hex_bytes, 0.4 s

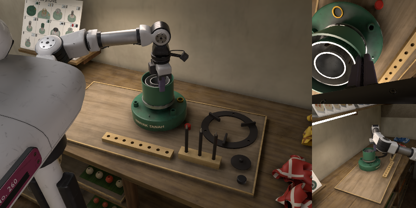R -9 583 890, -2 100 5, 25 5 -97, 2. Base. Camera 779, -3 60 80, 100 5 0

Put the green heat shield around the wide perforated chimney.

803809850800800800FFF800800800
